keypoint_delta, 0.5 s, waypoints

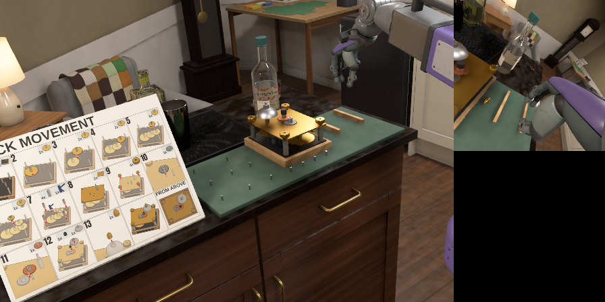R 272 435 1220, 0 100 -1, -40 0 92, 32, tips 15 24 122, 24 71 123, 6 71 123, -9 31 78, -19 32 70. Base. Camera 599, -5 45 89, 99 12 0

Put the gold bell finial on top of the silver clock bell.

R522519505503500498501499507t500500500i500500500m500500500r500500500l500501500 B500500500
